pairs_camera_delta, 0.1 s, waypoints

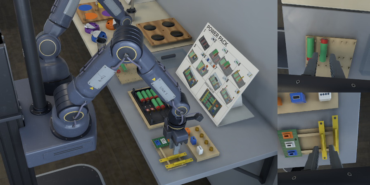R 135 214 1497, -2 78 63, 35 59 -72, 22. L -77 -169 1969, -2 78 63, 94 -21 28, 25. Base. Camera 1169, 2 -78 -63

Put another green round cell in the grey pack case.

R: position x=+0 y=+1 z=+0 | L: position x=+0 y=+3 z=+3 rotation rx=-0.1 ry=+0.3 rz=+0.2 grip=-1 | base forward=+1 left=-1 turn_left=+0.0
